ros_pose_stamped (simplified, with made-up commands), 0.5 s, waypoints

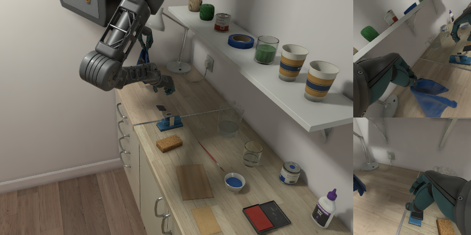R 232 -93 206, 19 46 -87, 93 -37 1, 33, tips 15 23 124, 21 70 126, 4 70 125, -12 71 122. L 364 177 292, 10 -15 -98, -61 77 -18, 0, tips 15 -38 126, 21 -51 126, 4 -49 127, -12 -47 122. Base. Camera -646 -1049 958, 59 57 -57, 72 -69 6
right_pose: {position: {x: 0.2318, y: -0.0928, z: 0.2062}, orientation: {x: -0.800, y: -0.542, z: -0.214, w: 0.141}}
right_gripper: {position: 0.0325}
right_thumb: {thumb_x: 0.0146, thumb_y: 0.0227, thumb_z: 0.1243}
right_index: {index_x: 0.0209, index_y: 0.0703, index_z: 0.1256}
right_middle: {middle_x: 0.0042, middle_y: 0.0701, middle_z: 0.1251}
right_ring: {ring_x: -0.0123, ring_y: 0.0712, ring_z: 0.1216}
left_pose: {position: {x: 0.3640, y: 0.1771, z: 0.2925}, orientation: {x: -0.324, y: 0.942, z: -0.087, w: 0.025}}
left_gripper: {position: 0.0000}
left_thumb: {thumb_x: 0.0147, thumb_y: -0.0378, thumb_z: 0.1262}
left_index: {index_x: 0.0215, index_y: -0.0506, index_z: 0.1257}
left_middle: {middle_x: 0.0044, middle_y: -0.0492, middle_z: 0.1266}
left_ring: {ring_x: -0.0125, ring_y: -0.0466, ring_z: 0.1219}
base: {forward: 0.0000, left: 0.0000, turn_left: 0.000}

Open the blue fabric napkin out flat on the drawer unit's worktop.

right_pose: {position: {x: 0.2509, y: -0.0805, z: 0.1982}, orientation: {x: -0.781, y: -0.557, z: -0.229, w: 0.165}}
right_gripper: {position: 0.0318}
right_thumb: {thumb_x: 0.0146, thumb_y: 0.0237, thumb_z: 0.1243}
right_index: {index_x: 0.0209, index_y: 0.0704, index_z: 0.1256}
right_middle: {middle_x: 0.0042, middle_y: 0.0703, middle_z: 0.1251}
right_ring: {ring_x: -0.0123, ring_y: 0.0702, ring_z: 0.1216}
left_pose: {position: {x: 0.3641, y: 0.1731, z: 0.2938}, orientation: {x: -0.378, y: 0.922, z: -0.085, w: 0.029}}
left_gripper: {position: 0.0004}
left_thumb: {thumb_x: 0.0159, thumb_y: -0.0566, thumb_z: 0.1202}
left_index: {index_x: 0.0204, index_y: -0.0428, index_z: 0.1228}
left_middle: {middle_x: 0.0047, middle_y: -0.0437, middle_z: 0.1238}
left_ring: {ring_x: -0.0125, ring_y: -0.0470, ring_z: 0.1220}
